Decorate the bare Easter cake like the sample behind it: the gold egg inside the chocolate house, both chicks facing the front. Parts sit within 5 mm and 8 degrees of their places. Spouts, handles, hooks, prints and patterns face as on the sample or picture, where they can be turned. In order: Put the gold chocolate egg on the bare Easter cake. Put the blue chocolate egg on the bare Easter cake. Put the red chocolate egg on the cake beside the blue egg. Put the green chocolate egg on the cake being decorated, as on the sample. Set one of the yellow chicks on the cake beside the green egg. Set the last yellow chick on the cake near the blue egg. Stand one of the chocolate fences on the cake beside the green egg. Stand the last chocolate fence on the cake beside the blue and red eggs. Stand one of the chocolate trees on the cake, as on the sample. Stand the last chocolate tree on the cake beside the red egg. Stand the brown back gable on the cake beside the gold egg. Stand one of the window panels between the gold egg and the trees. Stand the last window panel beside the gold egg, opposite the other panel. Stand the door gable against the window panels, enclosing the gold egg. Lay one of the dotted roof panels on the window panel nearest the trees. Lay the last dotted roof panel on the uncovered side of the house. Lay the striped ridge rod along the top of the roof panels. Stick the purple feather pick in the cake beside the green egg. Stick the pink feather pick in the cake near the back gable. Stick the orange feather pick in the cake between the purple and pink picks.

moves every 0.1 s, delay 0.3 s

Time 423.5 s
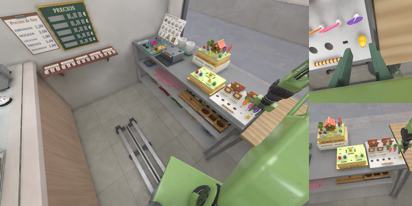C552 R675676364500600500557500418036e638510325

hold
R500506500
R500514500
R500524500
R500529500
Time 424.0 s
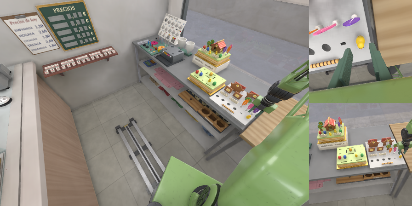C552 R676677363500600500557500418036e639511325

R500524500
R500515500
R500506500
hold
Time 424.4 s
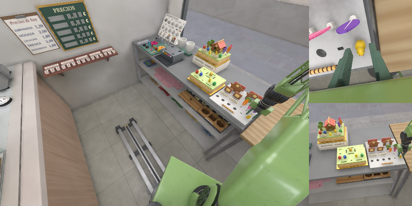C552 R676686363500600500557500418036e643517329

hold
R500500500500500500485
hold
hold
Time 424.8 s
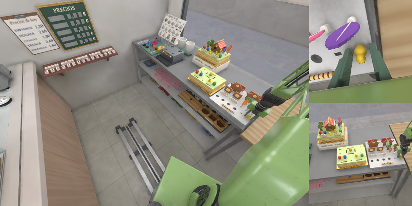C552 R676690363500600500557500418036e645520331

hold
R500499500
R500494500
R499488500
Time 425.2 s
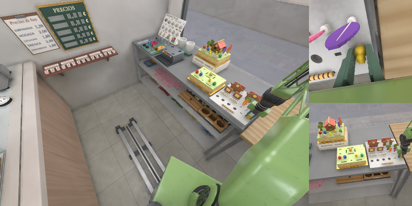C552 R676690363500600500557500418023e645520331

R498482502
R496479506
R490478515
R483480525
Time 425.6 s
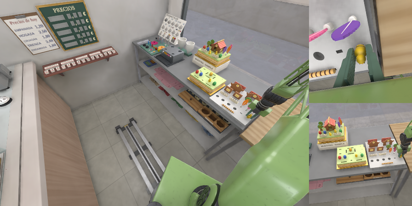C552 R676688363500600500557500418023e644518330

R476481535
R471483541
R469486544
R469488545
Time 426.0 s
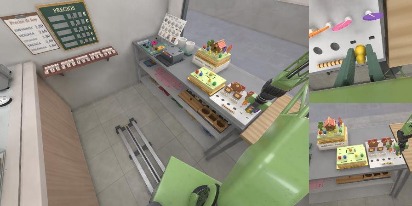C552 R671679370500600500557500418023e637513330

R469489545
R469490546
R469492546
R468494545
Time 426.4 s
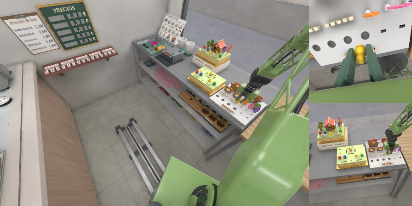C552 R657672390500600500557500418023e624511337

R468495545500499500500
R468495546
R468495546
R468496545
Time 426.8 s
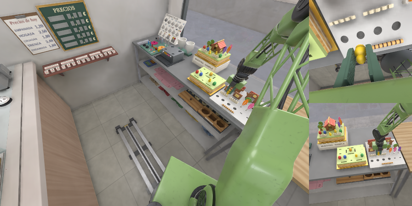C552 R643668410500600499557500418023e613513346

R469499545
R469500546
R468501546
R468504545
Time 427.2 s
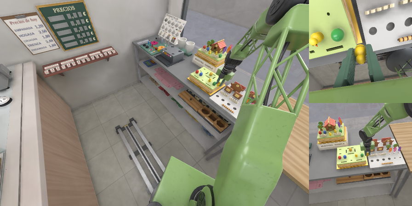C552 R631666428500600499558499418023e602517356

R472507540
R477509533
R485510522
R492511512
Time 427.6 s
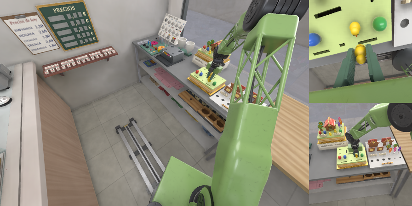C552 R615667450500600499558499418023e593526366

R497507505
R499502501501499500500
hold
hold
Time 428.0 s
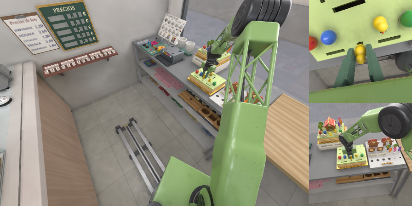C552 R610672458500600499558499418023e589533373

R501505500
R501509500
R501509500
R500507500
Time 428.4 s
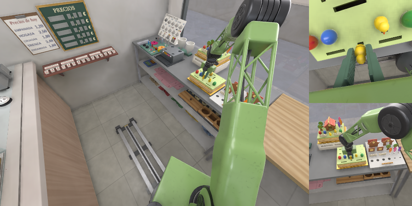C552 R610672458500600500559500419023e589533373

R500507500
R500508500
R500509500
R500509500
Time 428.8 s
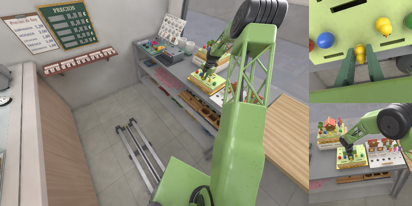C552 R610676458500600500559500419023e589535374

R500507500
hold
hold
R501501500
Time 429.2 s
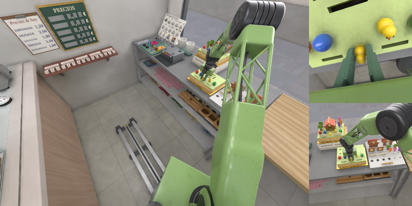C552 R610679458500600500559500419023e589537375

R501500500500500500509
hold
R500499500
hold
hold
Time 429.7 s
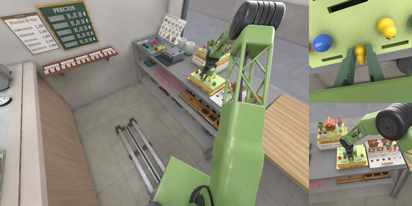C552 R610678458500600500558500419027e589537375

R500494500
R500486500
R500475500
R501469500500500500487
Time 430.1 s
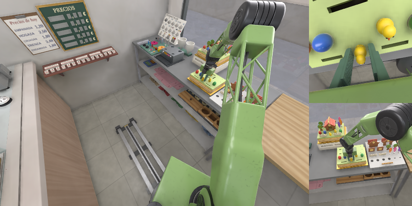C552 R610678458500600500559500419032e589537375

R505472496500498500500
R509479492500494500500
R513487489499490500500
R515492488499486500500
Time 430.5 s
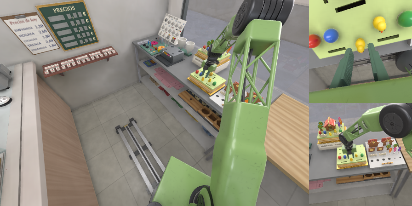C552 R610667458500600500559500419028e589531372

R517496487500483500500
R517498485500482500500
R517500485500481500500
R518502486500481500500
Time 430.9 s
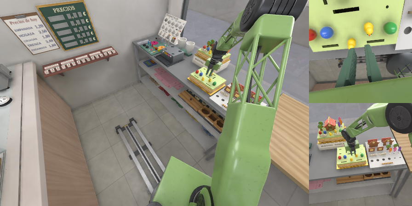C552 R616662453500600500572500430019e591526367

R517502485500481500500
R516503485500481500500
R517504486500482500500
R518505485500482500500
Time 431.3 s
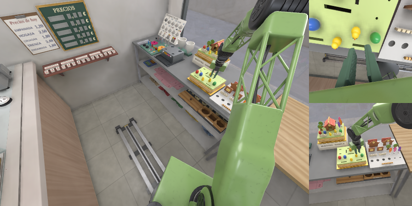C552 R624662447500600500588500453019e596524364

R517505486500481500500
R517505486500481500500
R516507486499481500500
R516507486500482500500
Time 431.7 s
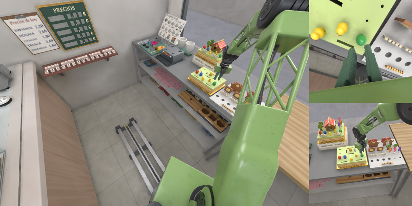C552 R631664440500600500598500480019e601522361

R517508487500482500500
R517508486500481499500
R515510486500481499500
R515510487500481500500
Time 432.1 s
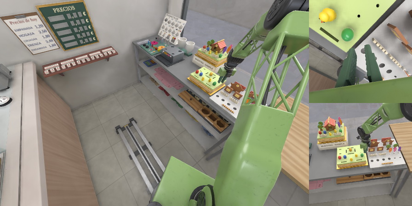C552 R637667435500600500600500505019e606522359

R516511487500482500500
R514512488500482500500
R513514488500484500500
R513516489500487500500
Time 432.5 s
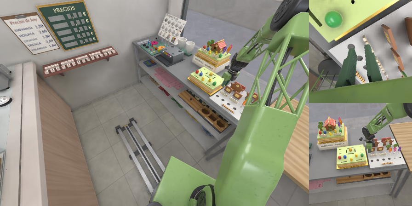C552 R645671428500600500593500536019e611523357

R509516493500492500500
R505514496500496500500
R502508498
R501503499
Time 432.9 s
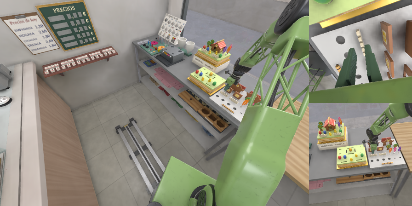C552 R651677424500600501583500555019e616525357

hold
hold
R500505500
R500510500
